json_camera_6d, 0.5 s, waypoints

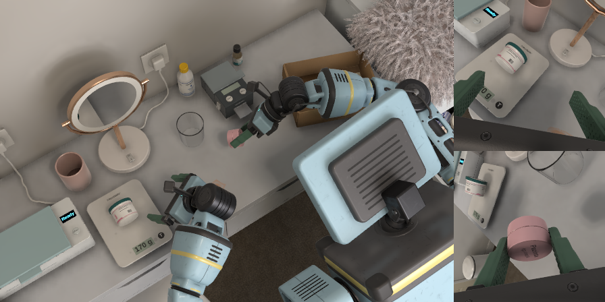R 30 -36 1679, -68 54 50, 23 -49 84, 49. L -157 118 1540, -64 1 77, 46 -79 40, 110. Camera 1606, -3 -46 -89
{"right": {"position": [0.030, -0.036, 1.679], "rotation": [-0.694, -0.689, -0.211, 0.229, -0.488, 0.842], "gripper": 0.049}, "left": {"position": [-0.157, 0.118, 1.540], "rotation": [-0.616, -0.611, -0.497, 0.465, -0.791, 0.397], "gripper": 0.110}}

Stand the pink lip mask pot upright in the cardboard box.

{"right": {"position": [0.105, -0.099, 1.688], "rotation": [-0.482, -0.822, 0.302, 0.686, -0.140, 0.714], "gripper": 0.039}, "left": {"position": [-0.157, 0.118, 1.540], "rotation": [-0.616, -0.611, -0.497, 0.465, -0.791, 0.397], "gripper": 0.110}}
